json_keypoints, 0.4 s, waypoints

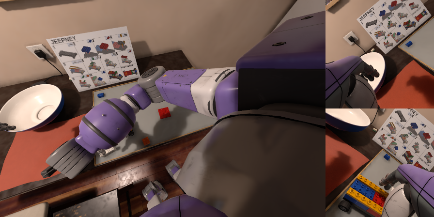R 380 84 108, -1 0 -100, 95 -31 -1, 96, tips 16 -12 123, 23 104 125, 6 104 126, -10 40 66. L 515 309 222, 0 0 -100, -87 50 0, 96, tips 15 12 123, 21 -106 124, 4 -106 125, -13 -107 122. Base. Head -41 61. Camera 119 -43 585, 37 -32 -87, -66 -75 0
{"right": {"points": [380.6, 83.8, 228.2, 324.8, 102.3, 108.6, 435.1, 66.5, 107.8], "thumb": [15.8, -11.6, 123.1], "index": [23.3, 104.5, 124.7], "middle": [6.2, 104.2, 125.8], "ring": [-10.0, 40.3, 65.8]}, "left": {"points": [515.1, 308.6, 341.8, 464.8, 337.8, 221.9, 565.2, 279.8, 221.7], "thumb": [15.1, 12.0, 123.1], "index": [21.1, -105.7, 124.2], "middle": [4.0, -106.2, 125.3], "ring": [-12.5, -106.9, 121.6]}, "base": [0.0, 0.0, 0.000], "head": [-0.716, 1.065]}

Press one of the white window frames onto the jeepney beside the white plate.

{"right": {"points": [387.3, 63.4, 228.2, 333.6, 76.4, 108.5, 439.8, 51.4, 107.8], "thumb": [14.6, -1.0, 124.9], "index": [23.5, 98.6, 125.9], "middle": [6.7, 100.7, 125.4], "ring": [-10.0, 40.2, 65.3]}, "left": {"points": [515.5, 308.7, 340.9, 465.1, 337.9, 221.0, 565.5, 279.9, 220.8]}, "base": [-0.1, 0.1, 0.000]}
